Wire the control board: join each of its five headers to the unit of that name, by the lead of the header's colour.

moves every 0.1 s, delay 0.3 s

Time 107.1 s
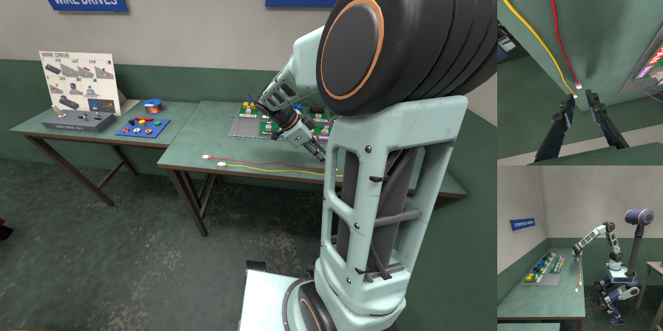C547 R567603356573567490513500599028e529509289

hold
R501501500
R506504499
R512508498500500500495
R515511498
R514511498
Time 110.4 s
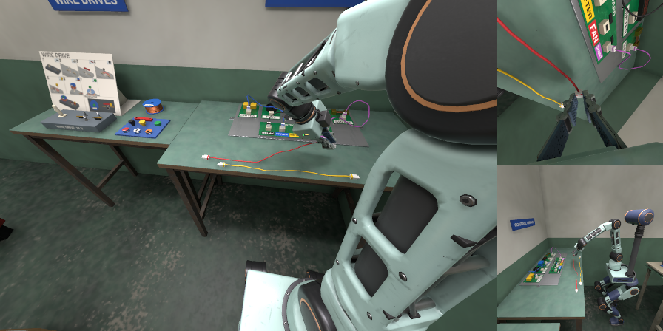C547 R571590366567570525535441572015e535502268

R500490521524510522500
R499492523522510524500
R499495525520510525500
R498498525519510527500
R499501524516511528500
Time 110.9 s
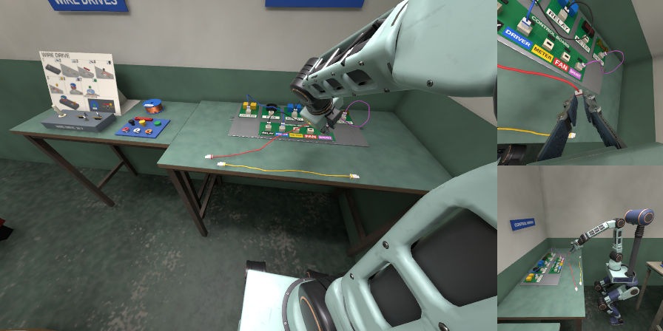C547 R571583377549572550569433529015e538501260

R499504524513511529500
R499510526510510529500
R500515529508509527500
R501524529505507520500e512507533
R501533526502504511500
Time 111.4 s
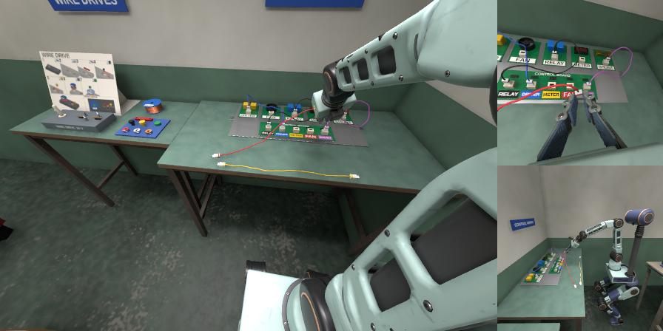C547 R570583391523573564596474496015e539502266

R502532519
R499524513
R499513506
hold
hold
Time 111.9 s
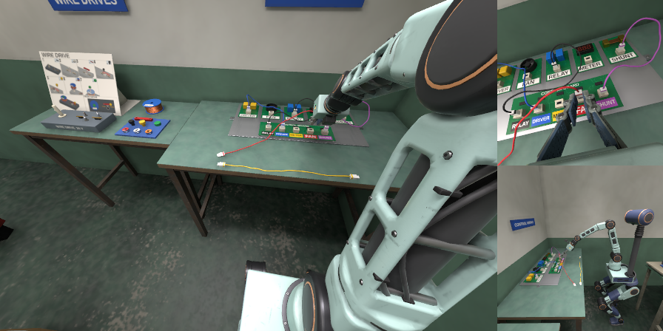C547 R572597404510573567599499486015e544506281

hold
hold
R500500500500500501500
hold
hold
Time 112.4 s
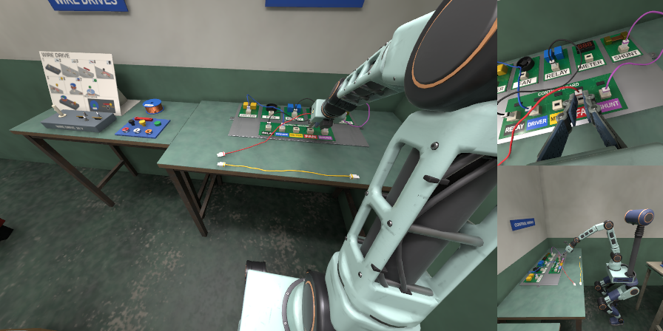C547 R571599405510573567599499486015e545506282

hold
R499500500
hold
hold
hold
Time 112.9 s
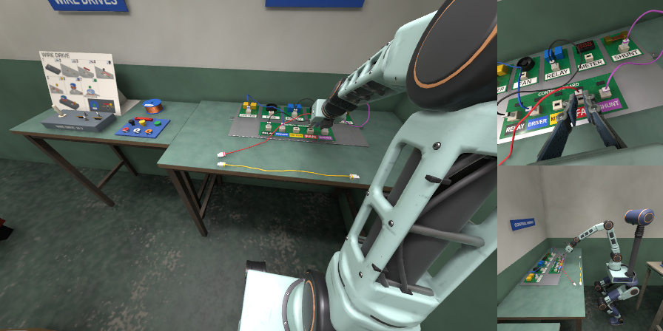C547 R572599405510573567599500486015e545506283

hold
hold
hold
hold
hold
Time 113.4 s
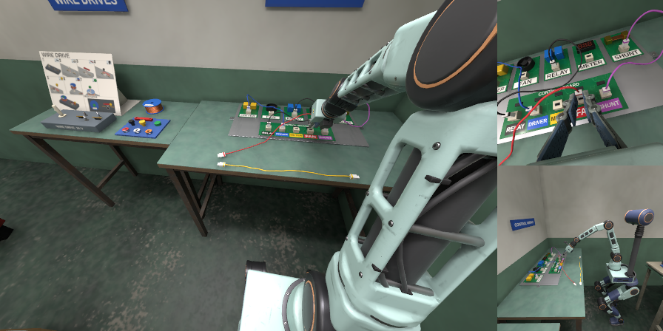C547 R571599405510573567599500486015e545506282

hold
hold
hold
hold
hold
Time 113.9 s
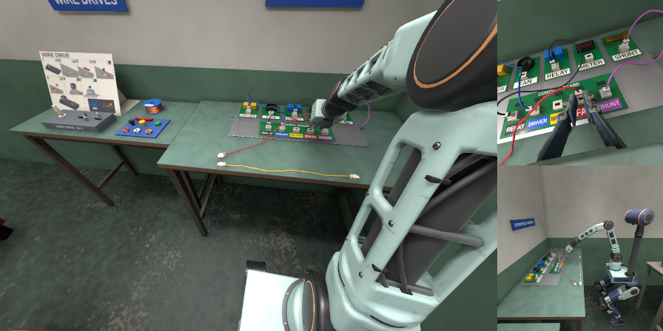C547 R571599405510573567599500486015e545506282

hold
hold
R500502500
R499504499
R499505499
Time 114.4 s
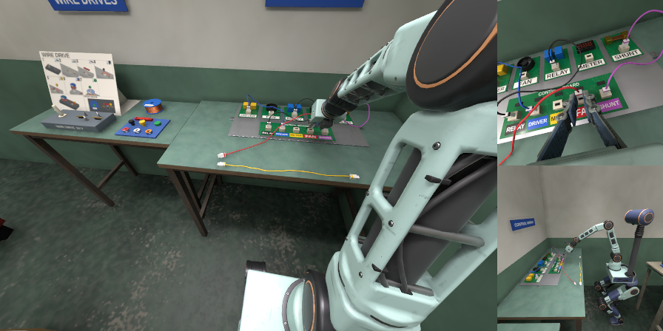C547 R571599405510573567599500486015e545506282

R499504499
R500504500
R500504500
R501504500
R501504500
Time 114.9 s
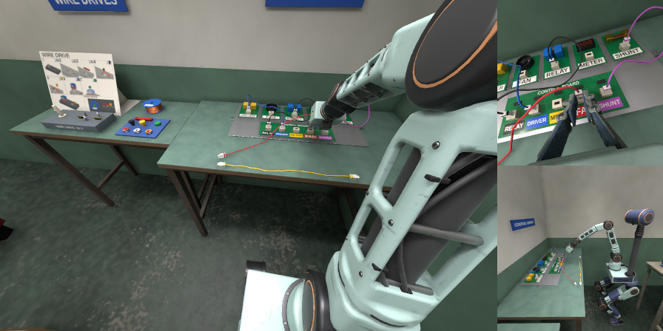C547 R571601404510573567599500486015e545507283

R500505500
R500506499
R500508499
R500510499
R500512499
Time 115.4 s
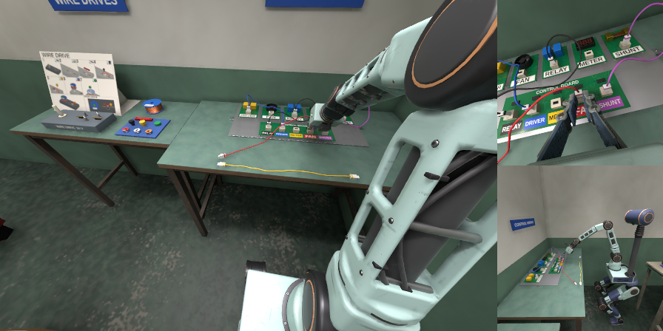C547 R571602405510573568599500486015e546507284

R500514499
R500514499497500500500
R500517499
R500519499496500501500
R501502501500500500500
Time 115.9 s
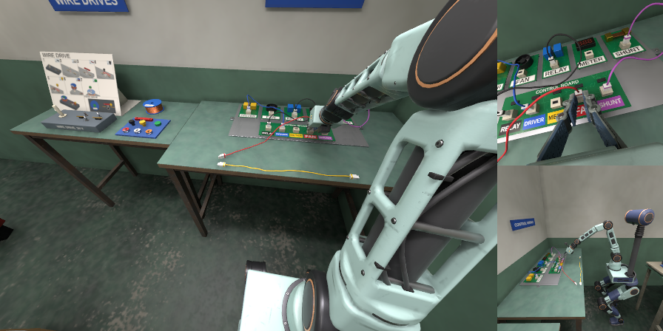C546 R571603405510572569599500486015e547507284

hold
R500498502
hold
hold
hold
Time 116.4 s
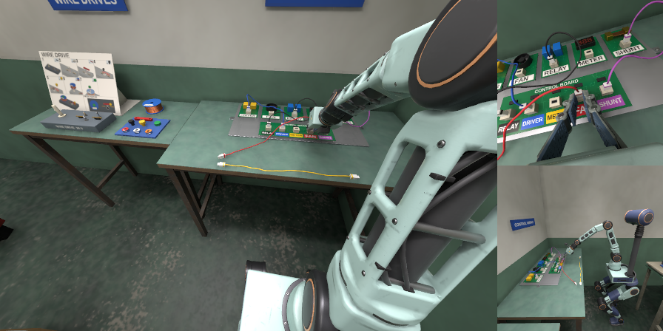C547 R571604404510572569599500486015e547507284

R500500500500500500500
hold
hold
hold
R500500500500500500510
R500500500500500500507
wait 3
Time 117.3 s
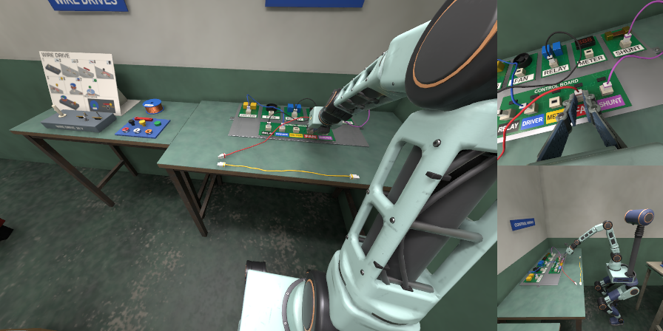C547 R571604404510572568599499486017e546507284

R500495503
R501487507501500500500
R502482509
R502482508
R501488506
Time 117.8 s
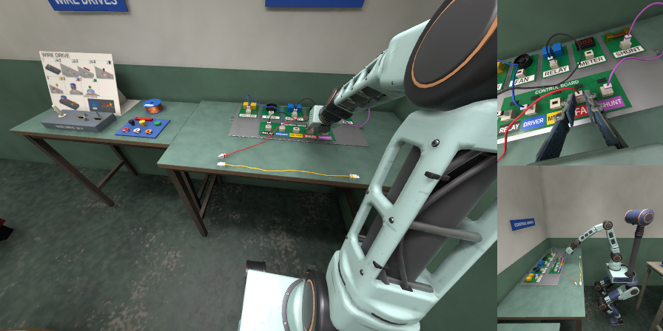C547 R571602406510572569599499486022e546507284

hold
hold
R500500500500500500486
R500500500
hold
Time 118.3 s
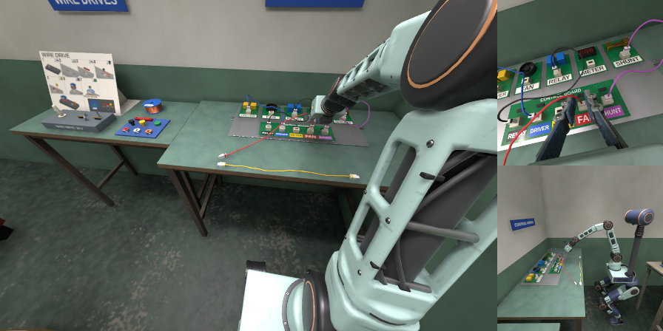C547 R572597408510572569599499486022e545507284

hold
hold
hold
hold
hold
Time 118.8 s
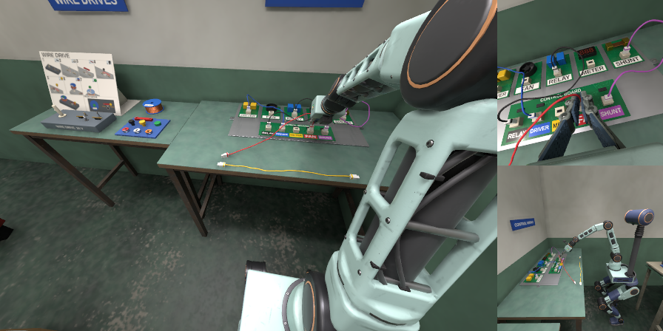C547 R572597408510572569599499486006e545507284

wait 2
R500502500
R500504500
R500506500
R500507500
R500506499
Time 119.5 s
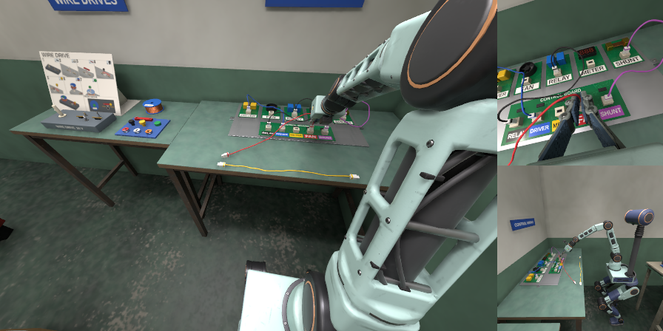C547 R572597408510572569599499486006e545507284

R500507499
R500509499
R500512498
R500514498
R499516498
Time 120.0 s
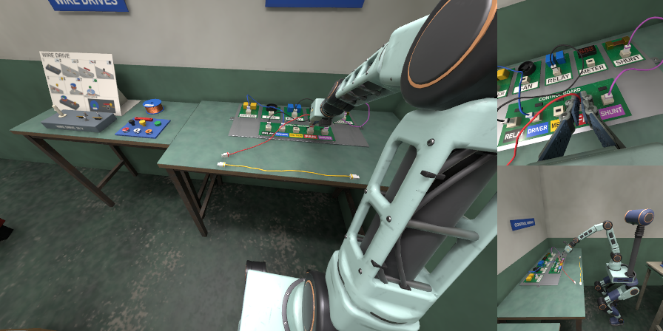C546 R572599409510571570599499486006e546507285

R499519498
R499520498
R500522497
R499524496
R499527496
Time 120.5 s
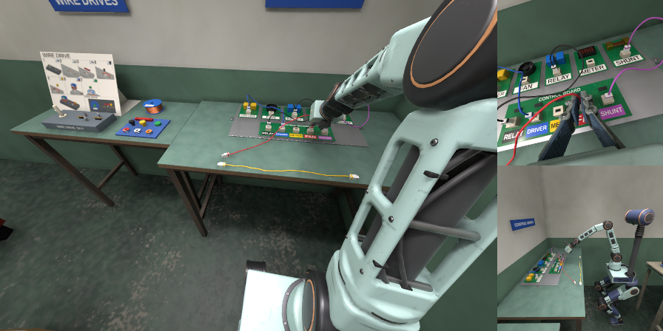C546 R572599409511569571599499486006e547507285

R499529496
R499531495
R501503502499500500500
hold
hold
